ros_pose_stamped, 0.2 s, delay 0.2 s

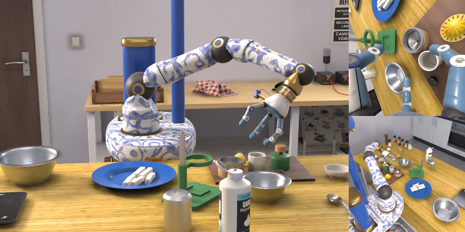R 413 360 147, 21 -66 -72, -16 70 -70, 94, tips 0 -56 146, 48 28 147, -48 27 147. Base. Camera 2168 -21 641, -97 7 -24, 7 100 -1
pose: {position: {x: 0.4135, y: 0.3599, z: 0.1470}, orientation: {x: -0.114, y: 0.920, z: -0.370, w: 0.067}}
gripper: {position: 0.0945}
thumb: {thumb_x: 0.0000, thumb_y: -0.0555, thumb_z: 0.1465}
index: {index_x: 0.0477, index_y: 0.0277, index_z: 0.1466}
middle: {middle_x: -0.0479, middle_y: 0.0272, middle_z: 0.1466}
base: {forward: 0.0000, left: 0.0000, turn_left: 0.000}

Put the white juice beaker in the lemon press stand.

pose: {position: {x: 0.4110, y: 0.3628, z: 0.1336}, orientation: {x: -0.129, y: 0.916, z: -0.376, w: 0.058}}
gripper: {position: 0.0949}
thumb: {thumb_x: 0.0000, thumb_y: -0.0556, thumb_z: 0.1465}
index: {index_x: 0.0481, index_y: 0.0280, index_z: 0.1466}
middle: {middle_x: -0.0476, middle_y: 0.0270, middle_z: 0.1467}
